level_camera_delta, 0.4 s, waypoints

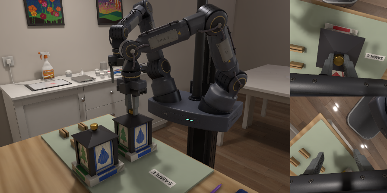R -121 257 1043, 0 100 0, 99 0 14, 70. L -52 306 761, 0 100 -2, 75 -1 -66, 22. Base. Camera 479, 0 31 95, 100 1 0

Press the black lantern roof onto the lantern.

R500500500 L501517501500500499490 B500500500
